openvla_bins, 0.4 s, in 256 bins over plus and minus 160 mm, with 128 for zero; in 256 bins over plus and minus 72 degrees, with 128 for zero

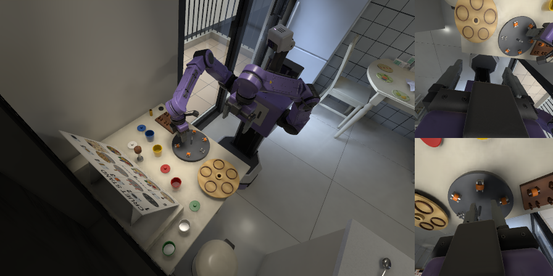R -131 -6 999, 2 62 79, -57 -63 52, 33. L 114 -64 783, -14 60 79, -73 -60 33, 94. Base. Camera 885, 14 -60 -79

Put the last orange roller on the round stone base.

107 97 149 125 168 163 89 128 128 128 128 128 128 255 128 128 128
